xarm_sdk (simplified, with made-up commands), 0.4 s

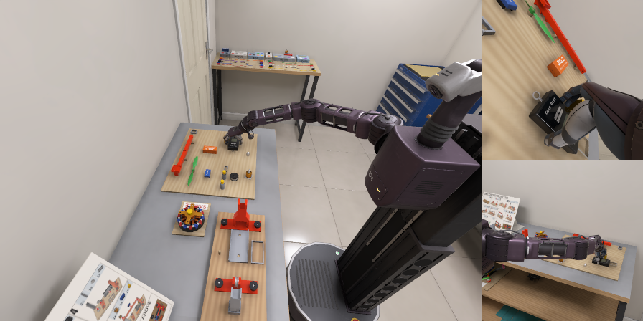R 626 -435 881, 0 -21 -98, 100 -1 0, 61, tips 13 2 105, 20 77 105, 5 75 105, -9 34 56, -18 33 50. Base. Camera 552 528 1614, 2 -75 -66, -100 -7 4
arm.set_servo_cartesian([626.4, -435.0, 880.6, 179.8, 12.2, 89.4])
arm.set_gripper_position(641)
arm.move_thumb(12.6, 2.4, 104.8)
arm.move_index(20.3, 76.5, 105.5)
arm.move_middle(5.2, 75.2, 105.4)
arm.move_ring(-8.6, 33.6, 55.6)
arm.move_little(-17.7, 33.0, 49.8)
base.move(0.0, 0.0, 0.0)

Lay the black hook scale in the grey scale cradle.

arm.set_servo_cartesian([626.3, -435.1, 880.6, 179.8, 12.2, 89.4])
arm.set_gripper_position(530)
arm.move_thumb(12.6, 5.2, 104.8)
arm.move_index(20.3, 68.8, 105.5)
arm.move_middle(5.2, 69.4, 105.0)
arm.move_ring(-8.6, 34.0, 55.2)
arm.move_little(-17.4, 33.1, 49.9)
base.move(-0.1, 0.1, 0.0)
